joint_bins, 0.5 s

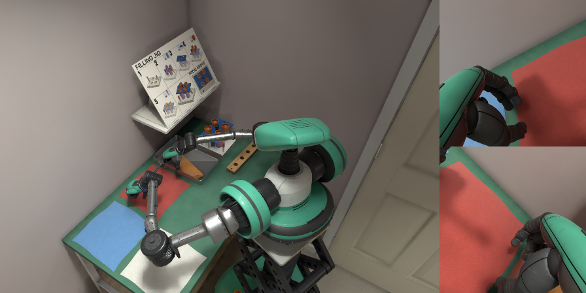R joints 84 -6 -87 54 61 -51 33, 589 188 73, -3 6 -100, 82 57 1, 31, tips 15 16 125, 15 81 126, 6 43 74, -10 40 66, -21 39 60. L joints 47 69 -49 105 39 -70 71, 539 385 60, 3 -2 -100, -84 -54 -1, 24, tips 15 -28 124, 24 -66 126, 6 -66 125, -10 -40 66, -21 -39 59. Torso joints 241. Base. Camera -395 659 1273, 56 -44 -70, -61 -79 1

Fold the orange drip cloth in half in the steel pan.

130 157 127 180 97 101 202 63 128 127 128 128 127 128 128 128 129 128 128 128 128 128 128 128 128 128 128 128 128 128 62 128 128 128 128 128 128 128 128 128 128 128 128 128 128 128 128 128 128 128
